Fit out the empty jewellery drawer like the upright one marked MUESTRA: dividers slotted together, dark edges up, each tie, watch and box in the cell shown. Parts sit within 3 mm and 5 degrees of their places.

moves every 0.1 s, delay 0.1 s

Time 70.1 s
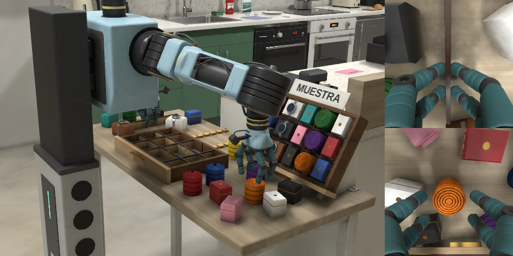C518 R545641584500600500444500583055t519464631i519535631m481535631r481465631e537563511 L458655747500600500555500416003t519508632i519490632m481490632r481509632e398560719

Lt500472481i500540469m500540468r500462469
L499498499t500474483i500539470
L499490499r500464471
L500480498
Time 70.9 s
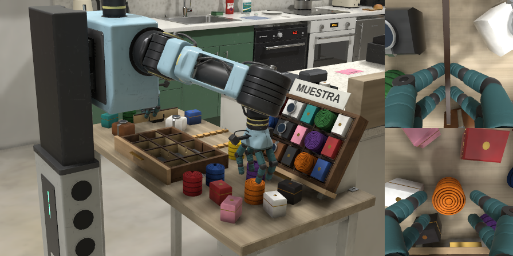C518 R545641584500600500444500583055t519464631i519535631m481535631r481465631e537563511 L459646745500600501555500416000t519506630i519491631m481492631r481507630e394559717

L516473439
L518484431500499499500
L519493427
L519497425500499500500
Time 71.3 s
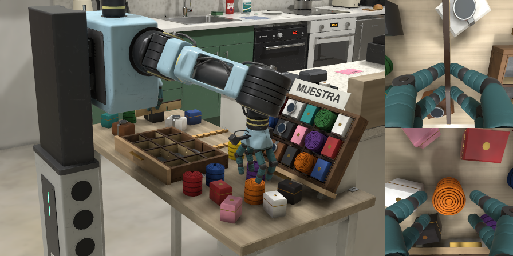C518 R545641584500600500444500583055t519464631i519535631m481535631r481465631e537564511 L463636728501600502555501416000t519506630i519491631m481492631r481507630e390557716

L519499424
L519499424500500499500e533500513
L519499425e542501513
L519499425500500499500
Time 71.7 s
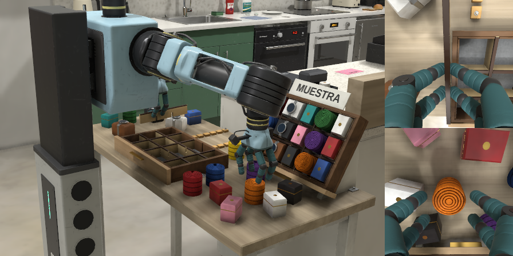C518 R545641584500600500444500583055t519464631i519535631m481535631r481465631e537564511 L469635704501600503555501417000t519506630i519491631m481492631r481507630e397558718

L519500425500500499500
L519500425
L518501425500499499500
L518501427
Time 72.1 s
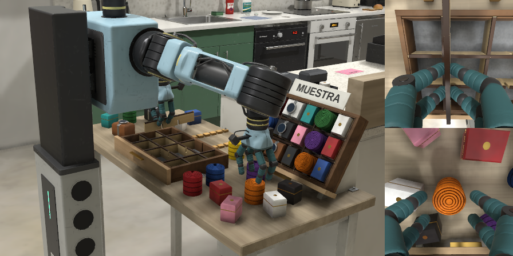C518 R545641584500600500444500583055t519464631i519535631m481535631r481465631e537564511 L476635680502600504555502417000t519506630i519491631m481492631r481507630e416560722

L516503433
L514506442499500499500
L510509457
L506510472
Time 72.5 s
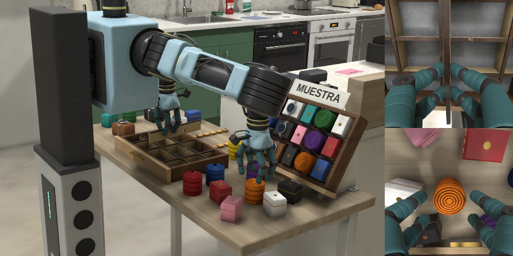C518 R545641584500600500444500583055t519464631i519535631m481535631r481465631e537564511 L481636658503600504556502417000t519506630i519491631m481492631r481507630e440565718

L503508485
L500505494500500499500t500476485r500464471
hold
L499500500500500499500
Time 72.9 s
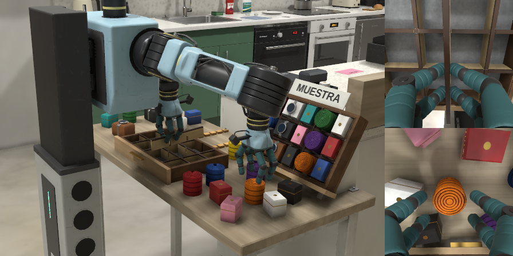C518 R545641584500600500444500583055t519464631i519535631m481535631r481465631e537564511 L483639650503600504556501417000t519506630i519491631m481492631r481507630e447569715

hold
hold
L499501500e502497499
L499503500501501500500
L499505500501501501500
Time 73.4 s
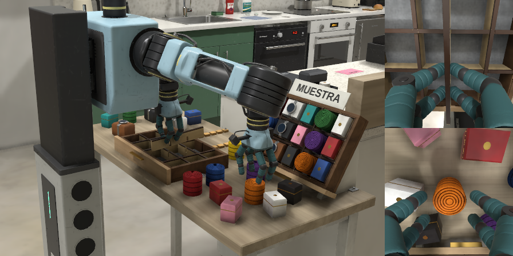C518 R545641584500600500444500583055t519464631i519535631m481535631r481465631e537564511 L483639650504600504556501417000t519506630i519491631m481492631r481507630e447568715

L499506500502502501500
L499507500
L499507500501501501500
L499507500
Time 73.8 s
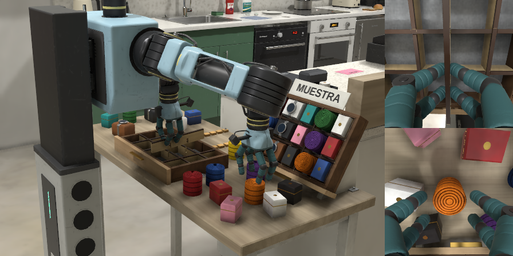C518 R545641584500600500444500583055t519464631i519535631m481535631r481465631e537564511 L483641650503600505555503416000t519506630i519491631m481492631r481507630e449569714

L498506500
L497505499
L498505499499500501500
L499505499497500503500
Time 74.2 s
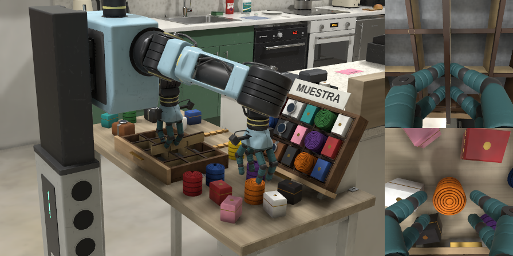C518 R545641584500600500444500583055t519464631i519535631m481535631r481465631e537564511 L483643650502600506555504416000t519506630i519491631m481492631r481507630e449570714

L500505500497500504500
L500506501
L500507501
L500507501
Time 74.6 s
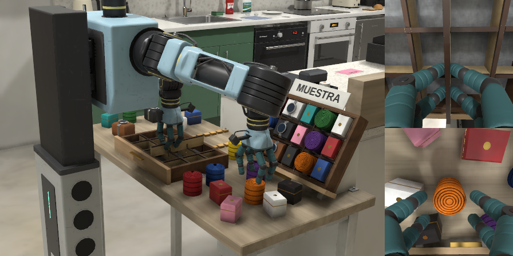C518 R545641584500600500444500583055t519464631i519535631m481535631r481465631e537564511 L483645650498600503554503416000t519506630i519491631m481492631r481507630e449570713

L499507500
L499507500
L499507500t500476486i500539469m500539468
L499507500
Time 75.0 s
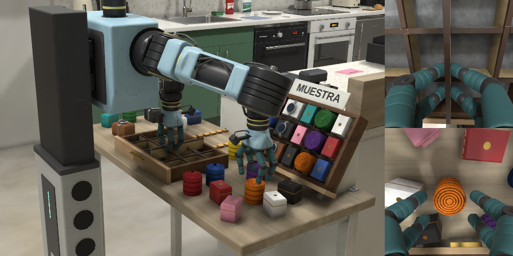C518 R545641584500600500444500583055t519464631i519535631m481535631r481465631e537564511 L483648650498600503554504416000t519506630i519491631m481492631r481507630e449572713

L499507500
L499507500
L499507500
L499507500
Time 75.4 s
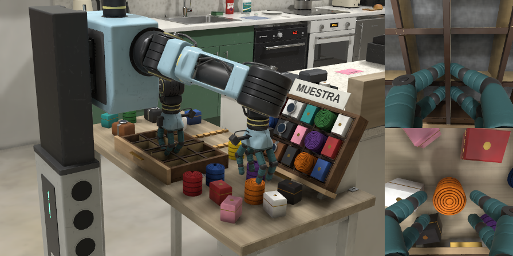C518 R545641584500600500444500583055t519464631i519535631m481535631r481465631e537564511 L483650650498600503554503416000t519506630i519491631m481492631r481507630e449573713

L499506500
hold
hold
hold
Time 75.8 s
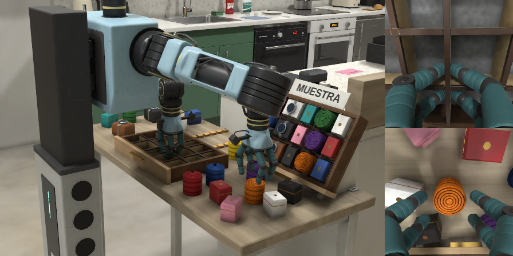C518 R545641584500600500444500583055t519464631i519535631m481535631r481465631e537564511 L483652650498600503554503416000t519506630i519491631m481492631r481507630e449574712

Lt500479488i500535475m500535474r500468476
Lt500491496i500516492m500517491r500485492
Lt500501500i500499500m500499500r500501500
Lt500503500i500497500m500497500r500503500
Lt500504500i500496500m500496500r500504500
Lt500515500i500486500m500486500r500514500
Lr500514500
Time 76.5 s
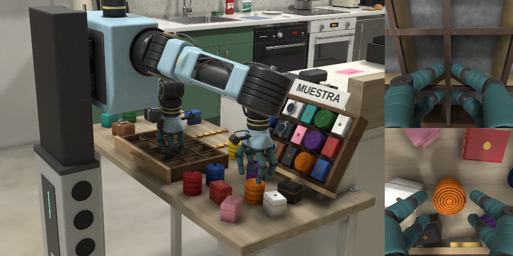C518 R545641584500600500444500583055t519464631i519535631m481535631r481465631e537564511 L483652650498600503554503416006t519510631i519488631m481489631r481510631e449574712

Lt500510500i500491500m500490500r500510500
Li500497500m500496500
hold
L499499500
